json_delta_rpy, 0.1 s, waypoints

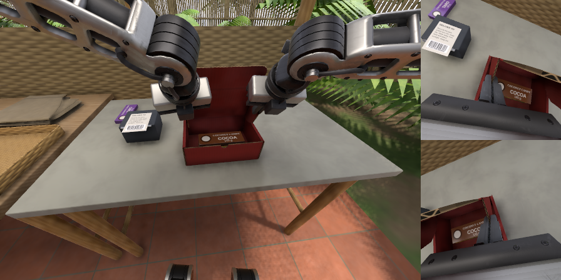R 490 -113 936, 62 8 -78, 6 -100 -5, 2. L 457 87 936, 61 12 -78, 26 -96 5, 2. Base. Head 3 41. Camera 124 4 1135, 75 4 -66, 5 -100 0

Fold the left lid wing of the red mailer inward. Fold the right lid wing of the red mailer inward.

{"right": {"position": {"x": -19.0, "y": -3.2, "z": -32.9}, "rotation": {"roll": 3.1, "pitch": -16.4, "yaw": -0.5}, "grip": 0.00}, "left": {"position": {"x": -20.2, "y": -3.2, "z": -33.2}, "rotation": {"roll": 2.7, "pitch": -16.6, "yaw": -0.2}, "grip": 0.00}, "base": {"forward": -0.5, "left": 0.1, "turn_left": 0.0}, "head": {"pan": -0.4, "tilt": -0.1}}
